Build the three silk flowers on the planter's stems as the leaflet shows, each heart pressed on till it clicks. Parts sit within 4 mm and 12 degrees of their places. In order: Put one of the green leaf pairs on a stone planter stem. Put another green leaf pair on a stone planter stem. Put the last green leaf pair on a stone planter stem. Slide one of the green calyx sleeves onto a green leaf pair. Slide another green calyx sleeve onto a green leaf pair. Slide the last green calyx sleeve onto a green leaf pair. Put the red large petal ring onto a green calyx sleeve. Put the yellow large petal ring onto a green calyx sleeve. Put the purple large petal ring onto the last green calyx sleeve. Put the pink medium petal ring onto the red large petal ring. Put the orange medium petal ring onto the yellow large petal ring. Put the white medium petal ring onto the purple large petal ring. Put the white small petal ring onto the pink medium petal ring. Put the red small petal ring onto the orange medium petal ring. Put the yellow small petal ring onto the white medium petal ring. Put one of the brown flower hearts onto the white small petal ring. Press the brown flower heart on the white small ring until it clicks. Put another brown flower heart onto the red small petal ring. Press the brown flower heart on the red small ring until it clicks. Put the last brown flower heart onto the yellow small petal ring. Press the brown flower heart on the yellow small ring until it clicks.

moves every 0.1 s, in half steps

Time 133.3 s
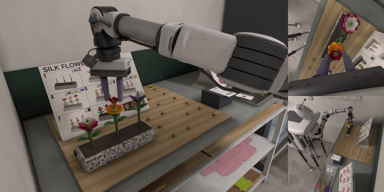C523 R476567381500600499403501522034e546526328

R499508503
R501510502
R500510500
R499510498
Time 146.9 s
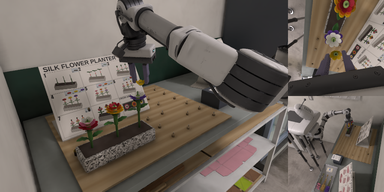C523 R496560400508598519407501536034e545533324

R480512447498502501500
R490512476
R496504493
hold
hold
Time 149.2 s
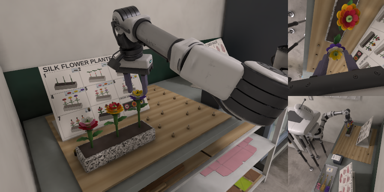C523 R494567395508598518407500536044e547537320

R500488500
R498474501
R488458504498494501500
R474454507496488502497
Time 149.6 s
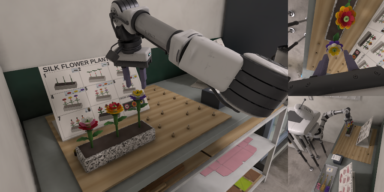C523 R493560396507598518406500534044e547534322

R446478512494482501500
R422510515492478502500
R421532516490476503500
R428542512488474504497
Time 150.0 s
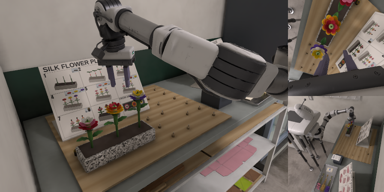C523 R478563399504599512402501518038e540531332

R426552504488470504500
R419560496487468502497
R418566484487466500500
R422568470485464501497
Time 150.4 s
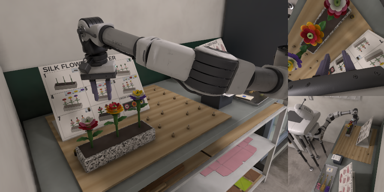C523 R461575397501600503400502494032e534533343

R429564458487466502500
R439560451487468500497
R447556444488470499500
R453556443490472498497
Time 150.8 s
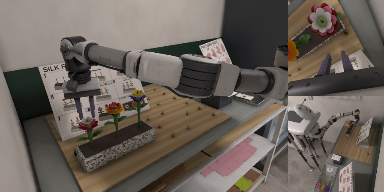C523 R449587387502600495404501472026e529538351

R453564439490472498500
R454570441490474498500
R465566455492484497500
R480552474496492500500
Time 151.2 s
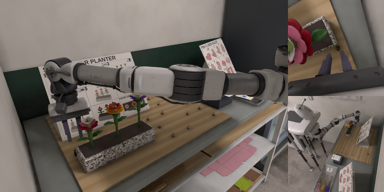C523 R441599377505599490409501458026e526546360

R490530489498498501500
hold
hold
hold
hold
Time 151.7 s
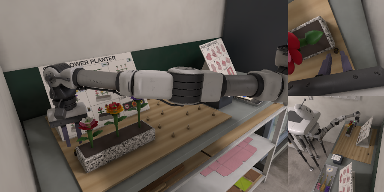C523 R440603376505599489410500457026e525548361

hold
R500516500
R500534500
R499544498
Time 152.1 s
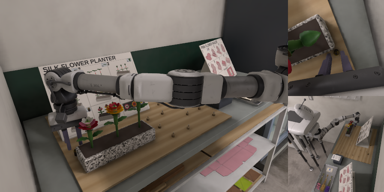C523 R440606375505599489410500457026e525550360

R500540500
R500524500
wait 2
R500500500500500500497
hold
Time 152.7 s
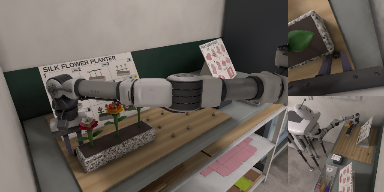C523 R440612375505599489410500457026e525552360

hold
hold
R500500500500500500497
hold
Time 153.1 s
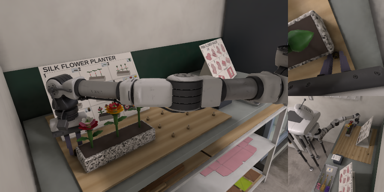C523 R440612375505599489410500457020e525552360

R500500500500500500497
hold
R500500500500500500497
hold
R500498500
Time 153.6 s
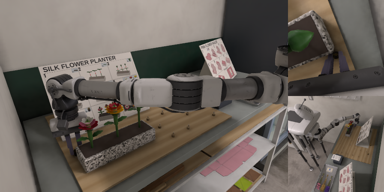C523 R440612375505599489410500457016e525552360

R500492500
R501480502
R504454507
R509428513
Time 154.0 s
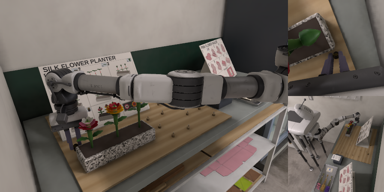C523 R440605376505599489410500457016e525550360

R521414532
R533414551
R544428567
R551444577
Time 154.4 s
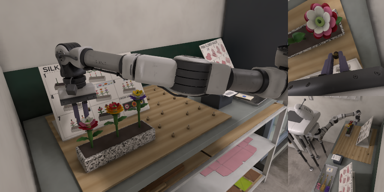C523 R447590386505599489410500457016e527540357

R556458586
R558466587
R558468583
R556466570
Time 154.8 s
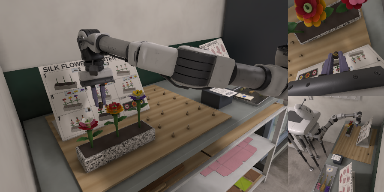C523 R459582403504599489410499457016e529535357

R545462531
R528460485
R505462439
R487466410
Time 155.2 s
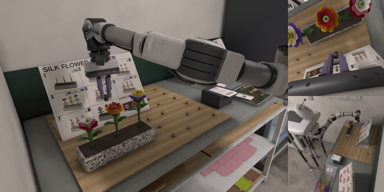C523 R465574402504599489410499457016e531530352

R477472395
R475478394
R475486394
R475494398
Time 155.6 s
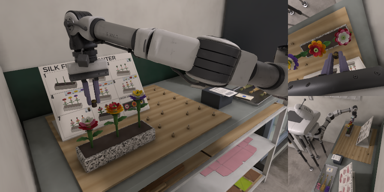C523 R459569377505599490410500457016e535528344

R481508420
R488520450
R494518476
hold
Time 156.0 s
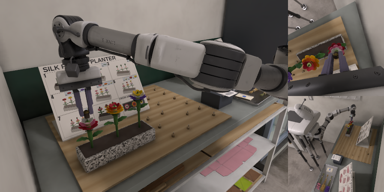C523 R457571368505599490410500457016e536530340

hold
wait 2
R498502501
R498506501
R500510500
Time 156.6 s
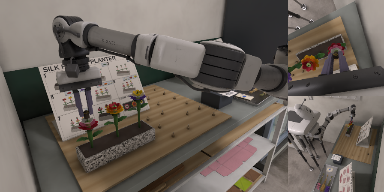C523 R457572368505599489410500457016e536530340

R500510500
R500510500
R500508500
hold
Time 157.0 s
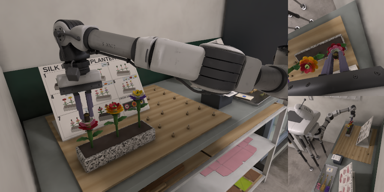C523 R457574368505599489410500457016e536531340

hold
hold
R500500500500500500505
hold
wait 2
